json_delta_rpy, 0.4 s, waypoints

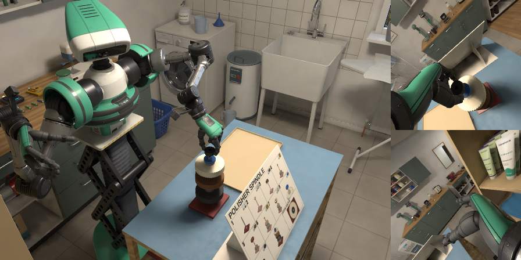R 342 -460 518, 81 49 -32, 51 -86 -3, 96, tips 15 -12 123, 21 106 124, 4 106 125, -13 107 122, -28 104 102. L 520 -1 288, 1 0 -100, -100 5 -1, 23, tips 15 -20 124, 15 -72 125, 6 -45 63, -10 -43 56, -22 -42 51. Base. Camera 1018 -836 1076, -45 68 -58, 84 55 -2

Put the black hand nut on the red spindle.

{"right": {"position": {"x": -0.1, "y": -0.4, "z": -0.2}}, "left": {"position": {"x": 0.3, "y": 0.4, "z": -3.2}, "rotation": {"roll": 0.0, "pitch": 0.0, "yaw": 0.5}, "grip": 0.08, "thumb": {"thumb_x": 0.7, "thumb_y": -12.1, "thumb_z": -2.0}, "index": {"index_x": 1.5, "index_y": 12.3, "index_z": -2.7}, "ring": {"ring_x": -0.2, "ring_y": -0.3, "ring_z": 0.0}, "little": {"little_x": 0.4, "little_y": 0.0, "little_z": -0.1}}, "base": {"forward": 0.0, "left": -0.1, "turn_left": 0.0}}
